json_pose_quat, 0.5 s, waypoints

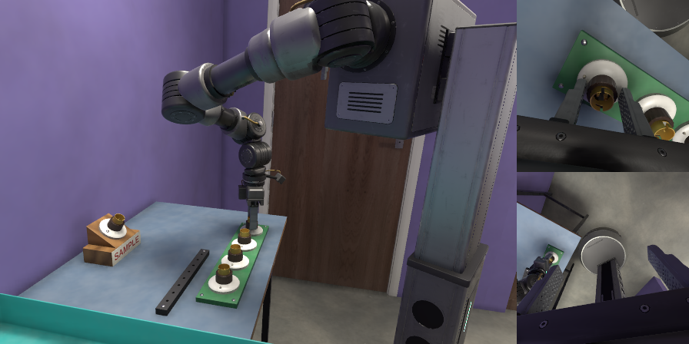R 453 -239 485, 0 0 -100, -26 -97 0, 110. L 387 114 45, 0 0 -100, -77 63 0, 43. Camera -242 795 453, 65 -72 -26, -74 -68 4
{"right": {"position": [0.453, -0.239, 0.485], "rotation": [0.000, -0.991, 0.131, 0.000], "gripper": 0.110}, "left": {"position": [0.387, 0.114, 0.045], "rotation": [0.002, -0.428, 0.904, 0.001], "gripper": 0.043}}

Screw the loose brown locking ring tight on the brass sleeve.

{"right": {"position": [0.454, -0.239, 0.485], "rotation": [-0.001, -0.992, 0.125, -0.001]}, "left": {"rotation": [0.002, -0.420, 0.907, 0.002], "gripper": 0.026}}
